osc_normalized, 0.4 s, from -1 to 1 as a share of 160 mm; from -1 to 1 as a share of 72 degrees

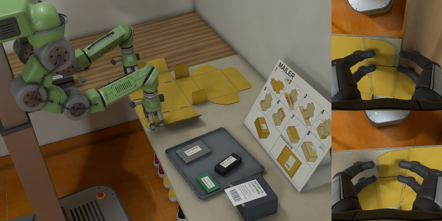R 406 -140 17, 1 13 -99, 13 98 13, 47, tips 18 -31 131, 18 32 131, -18 31 131, -18 -32 131. L 451 206 18, -1 -12 -99, 12 98 -12, 47, tips 19 32 131, 18 -31 131, -18 -32 131, -18 32 131. Base. Camera -62 -1528 1134, 29 75 -59, 90 -42 -10

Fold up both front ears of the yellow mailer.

[0.002, 0.030, -0.095, 0.000, 0.000, 0.000, 0.25, 0.000, 0.000, 0.000, 0.000, 0.000, 0.000, 0.000, 0.000, 0.000, 0.000, 0.000, 0.000, -0.008, -0.028, -0.099, 0.000, 0.000, 0.000, 0.26, 0.000, 0.000, 0.000, 0.000, 0.000, 0.000, 0.000, 0.000, 0.000, 0.000, 0.000, 0.000, 0.000, 0.000, 0.000]
